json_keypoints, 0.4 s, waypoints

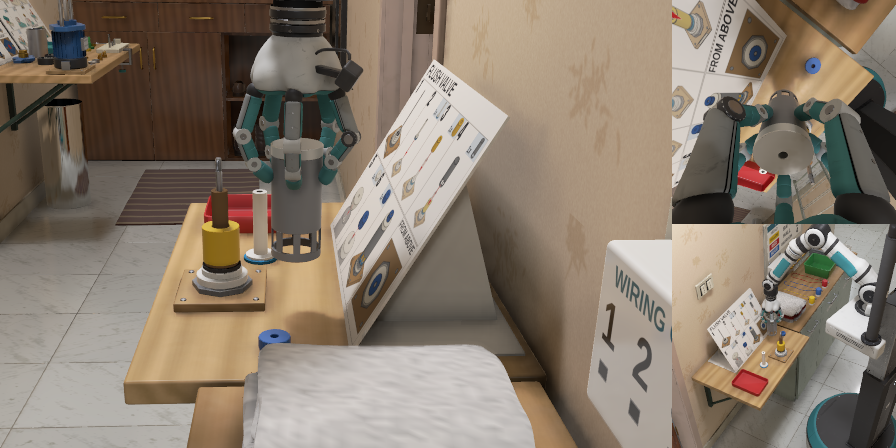R 566 153 922, -1 0 -100, -99 17 1, 51, tips 0 -34 146, 32 -10 146, 19 27 146, -20 27 146, -33 -10 146. Camera 758 -690 1157, -16 93 -33, 98 17 2
{"arm": {"points": [567.5, 153.5, 1041.9, 601.5, 147.1, 921.7, 531.4, 158.9, 922.2], "thumb": [0.0, -34.4, 146.2], "index": [31.7, -10.3, 146.0], "middle": [19.4, 26.6, 145.8], "ring": [-19.6, 27.1, 146.0], "little": [-32.8, -10.5, 145.6]}}

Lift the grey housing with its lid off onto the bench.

{"arm": {"points": [572.4, 150.8, 970.7, 599.9, 145.9, 850.6, 544.2, 155.8, 850.8], "thumb": [0.0, -20.1, 140.3], "index": [12.0, -3.5, 137.1], "middle": [7.4, 9.7, 136.8], "ring": [-6.8, 9.1, 136.1], "little": [-12.9, -4.5, 136.6]}}
